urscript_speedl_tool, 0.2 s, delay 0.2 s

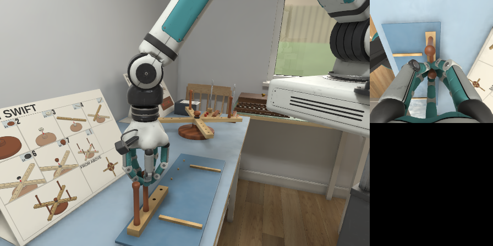R -81 310 525, 0 100 0, -30 0 95, 9, tips 0 -12 146, 13 -4 146, 8 11 147, -7 10 146, -10 -3 147. Camera 428, 1 31 95, 100 -4 0

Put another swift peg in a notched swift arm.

speedl(in_tool([-0.003, 0.007, -0.066, 0.00, 0.00, 0.00]), a=5)
rq_move(255)
set_thumb([0.000, 0.000, 0.000])
set_index([0.000, 0.000, 0.000])
set_middle([0.000, 0.000, 0.000])
set_ring([0.000, 0.000, 0.000])
set_little([0.000, 0.000, 0.000])
